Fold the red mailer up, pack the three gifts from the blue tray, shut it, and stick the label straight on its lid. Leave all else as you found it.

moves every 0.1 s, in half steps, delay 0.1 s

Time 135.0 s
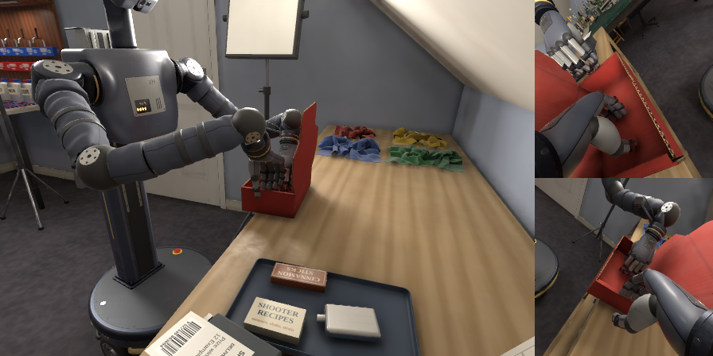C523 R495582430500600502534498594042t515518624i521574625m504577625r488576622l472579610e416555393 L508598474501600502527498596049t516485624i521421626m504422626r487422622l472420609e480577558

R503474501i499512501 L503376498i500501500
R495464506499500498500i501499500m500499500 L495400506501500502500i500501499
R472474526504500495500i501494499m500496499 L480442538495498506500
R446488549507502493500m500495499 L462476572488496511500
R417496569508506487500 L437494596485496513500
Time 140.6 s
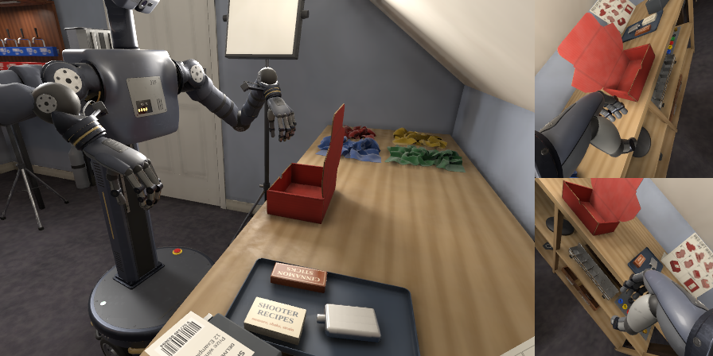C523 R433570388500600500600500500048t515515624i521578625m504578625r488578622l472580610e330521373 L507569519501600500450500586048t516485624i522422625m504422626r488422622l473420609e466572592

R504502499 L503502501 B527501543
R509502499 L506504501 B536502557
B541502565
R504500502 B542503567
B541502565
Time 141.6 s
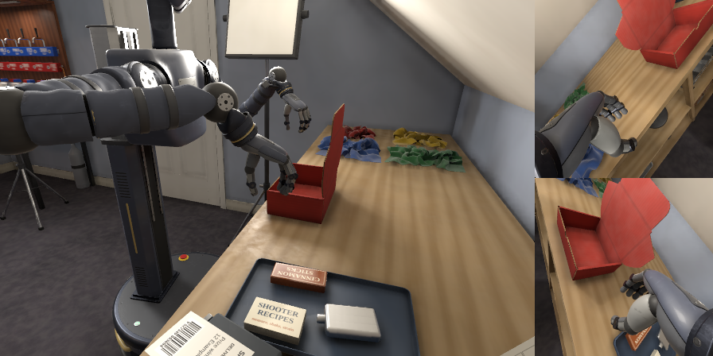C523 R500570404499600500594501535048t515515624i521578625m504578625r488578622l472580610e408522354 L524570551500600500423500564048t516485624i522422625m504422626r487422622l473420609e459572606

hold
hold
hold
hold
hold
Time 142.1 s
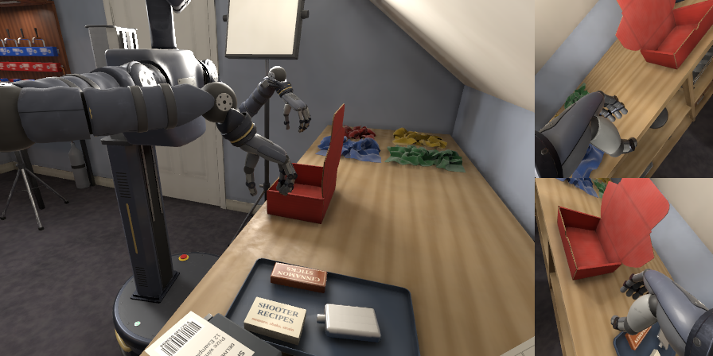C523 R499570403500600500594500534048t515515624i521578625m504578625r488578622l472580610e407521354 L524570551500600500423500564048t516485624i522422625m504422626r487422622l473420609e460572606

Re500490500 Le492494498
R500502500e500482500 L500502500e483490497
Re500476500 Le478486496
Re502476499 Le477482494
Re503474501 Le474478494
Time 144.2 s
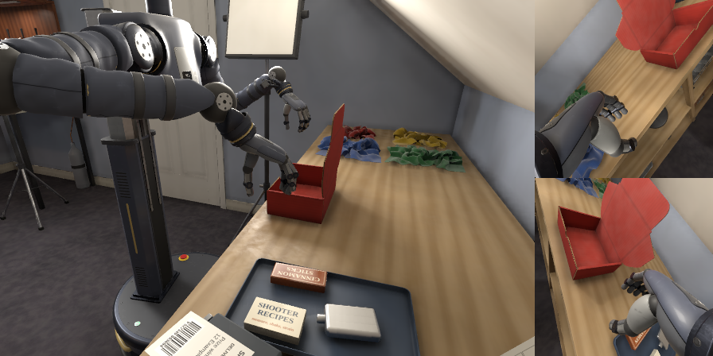C523 R499570403500600500594500534068t515506624i521588625m504588625r488589622l472591609e408508354 L524570551500600500423500564048t516485624i522422625m504422626r488422622l473420609e447559602

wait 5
R497498499
R496496498
hold
hold
hold
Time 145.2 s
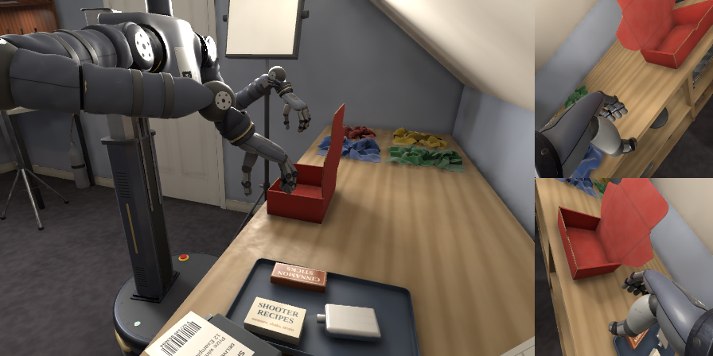C523 R498569403500600500594500534068t515505624i521588625m504588625r488589622l472591609e408507354 L524570551500600500423500564048t516485624i522422625m504422626r487422622l473420609e447559602

R520502462500534500500
R541502426500570500500
R549500413500582500500
R546500415500580500500
R544500419500576500500
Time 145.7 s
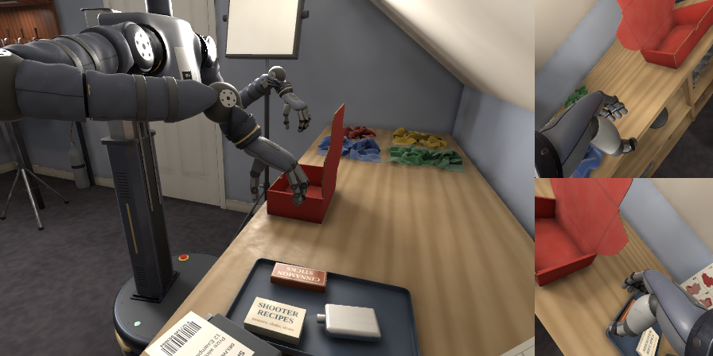C523 R506570389500600500599500489068t515505624i521588625m504589625r488589622l472591609e411516355 L524570551500600500423500564048t516485624i522422625m504422626r487422622l473420609e447559602

R542500423499574498500
R541502428497570499500
R540504431498568501500
R538504435498564501500
R535502437498558501500
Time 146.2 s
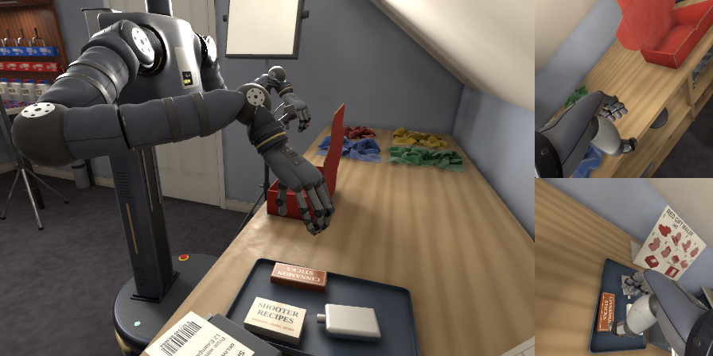C523 R517570369500600501572501431068t515505624i521588625m504589625r488589622l472591609e424533361 L524570551500600500423500564048t516485624i522422625m504422626r488422622l473420609e447559602

R531502442498554501500
R529504446499552498500
R528504452499548498500
R526504456498544501500
R524504457498540501500
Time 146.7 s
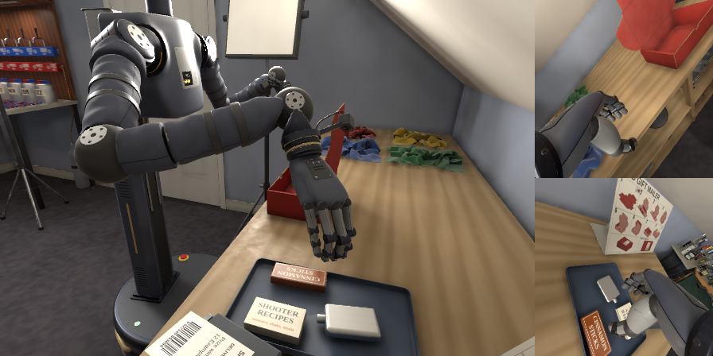C523 R525571355500600501533501405068t515505624i521588625m504589625r488589622l472591609e439539368 L524570551500600500423500564048t516485624i522422625m504422626r487422622l473420609e447559602

R522506461498536501500
R519506468500532500500
R517506471499530498500
R514506474497526499500
R511506478498520501500
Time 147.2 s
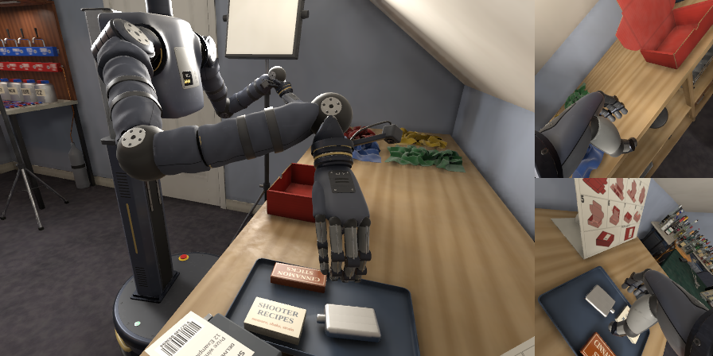C523 R530573345500600500502500400068t515505624i521588625m504589625r488589622l472591609e451539373 L524570551500600500423500564048t516485624i522422625m504422626r488422622l473420609e447559602

R510506483500516500500
R507506485499512498500
R504508492500508500500
R503508493500506500500
R502512496
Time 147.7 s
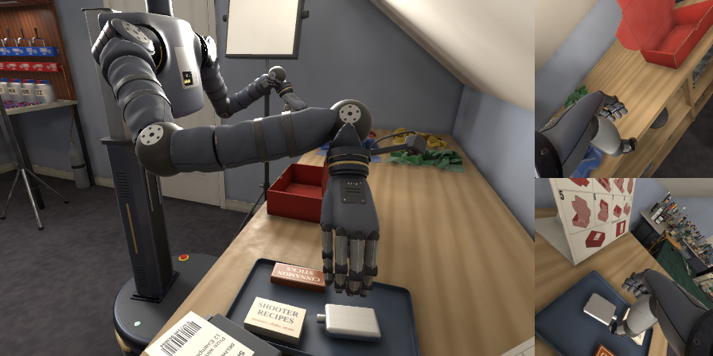C523 R533575342500600501490501401068t515505624i521588625m504589625r488589622l472591609e456539375 L524570551500600500423500564048t516485624i522422625m504422626r487422622l473420609e447559602

R500518500e497500499
hold
hold
R500500500
hold
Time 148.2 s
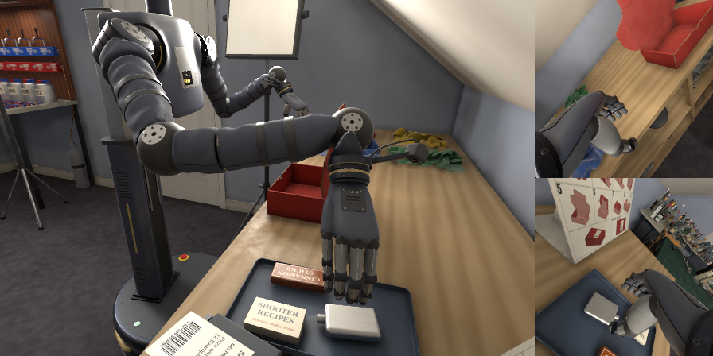C523 R533577341500600500489500401068t515505624i521588625m504589625r488589622l472591609e455539375 L524570551500600500423500564048t516485624i522422625m504422626r488422622l473420609e446559602

R500506500t500501500r500498500l500498500
R502530499t500506500i500497500m500498500
R503556498t500501500i500499500m501500500l500499500
R503564498500502500500t500505500i500497500m500498500
R502558499t500498500i500501500m500499500
R500550500
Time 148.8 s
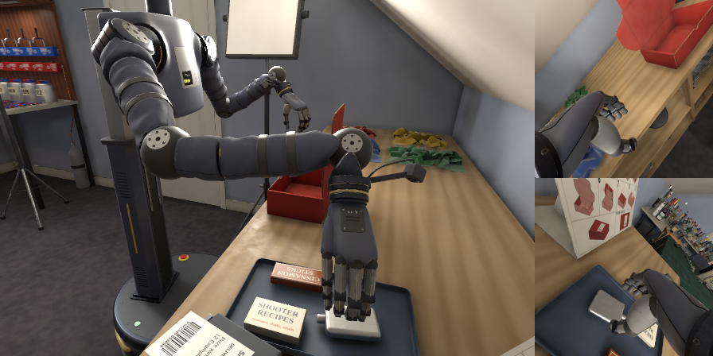C523 R533588341500600500488500401063t515509624i521586625m504587625r488587622l473589609e456543378 L524570551500600500423500564048t516485624i522422625m504422626r488422622l473420609e446559602

R501544502i500501500
R500536500
R500528500
R500516500
hold
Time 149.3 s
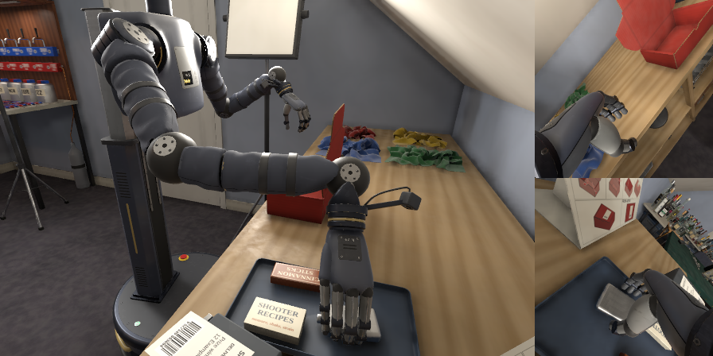C523 R533598341500600500488500401065t515507624i521587625m504587625r488587622l473589609e456545381 L524570551500600500423500564048t516485624i522422625m504422626r488422622l473420609e446559602

hold
hold
R500500500t500505500i500495500m500495500r500495500l500494500
hold
Ri500495500m500495500r500495500l500495500
Rt500504500i500495500m500495500r500495500l500494500
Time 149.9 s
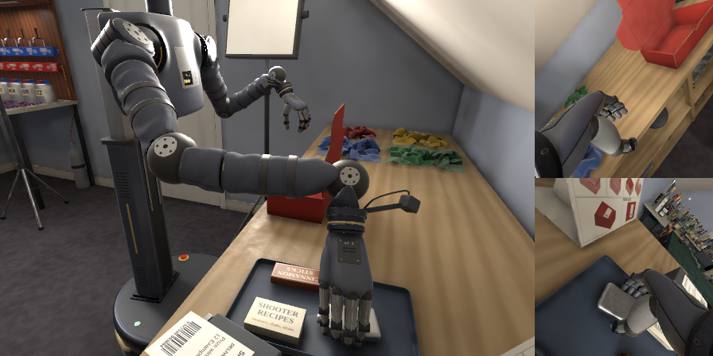C523 R533599341500600500488500401057t515511624i521583625m504583625r488583622l473583609e456545381 L524570551500600500423500564048t516485624i522422625m504422626r487422622l473420609e446559602

Rt500499500i500495500m500499500r500495500l500494500
Rt500501500i500499500r500495500l500497500
Rt500508500i500499500r499500500
Rt500515499i500496500m500498500r500499500
Rt500516498i500493499m500497499r500498499
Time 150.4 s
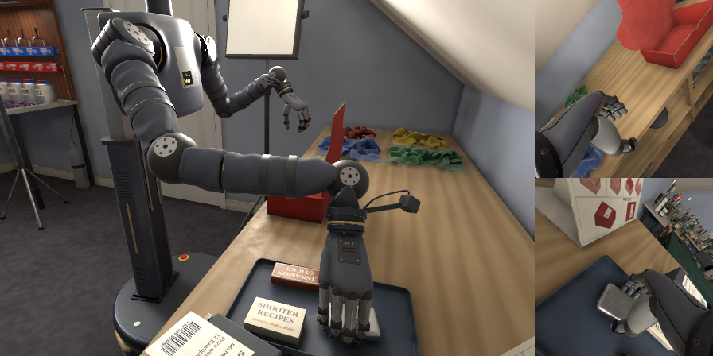C523 R533599341500600500488500401055t516511625i521581625m504581625r487580622l473579609e456545381 L524570551500600500423500564048t516485624i522422625m504422626r488422622l473420609e446559602

Rt500513498i500492499m500496499
Rt500514498i500490499m500494499l500498500
Rm500495500
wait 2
R500480500
R500458500
